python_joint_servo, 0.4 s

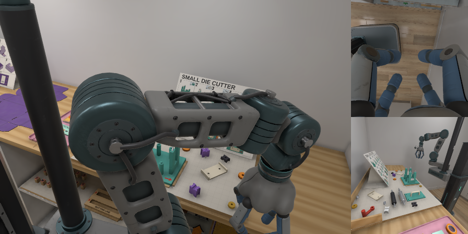R joints -36 4 -21 130 0 72 80, 382 215 231, 0 0 -100, 67 -74 0, 48, tips 0 -34 158, 34 0 157, 0 33 158, -34 0 158. Torso joints 578. Base. Camera 275 -163 711, -19 83 -52, 97 26 5
arm.servo_j([-0.631, 0.074, -0.375, 2.261, -0.002, 1.253, 1.392])
arm.gripper.move(0.048)
arm.move_thumb(0.000, -0.034, 0.158)
arm.move_index(0.034, 0.000, 0.157)
arm.move_middle(0.000, 0.033, 0.158)
arm.move_ring(-0.034, 0.000, 0.158)
torso.move(0.578)
base.move(0.000, 0.000, 0.000)

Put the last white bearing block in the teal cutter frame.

arm.servo_j([-0.635, 0.073, -0.379, 2.262, 0.001, 1.255, 1.394])
arm.move_thumb(0.000, -0.033, 0.158)
base.move(-0.036, -0.001, 0.048)
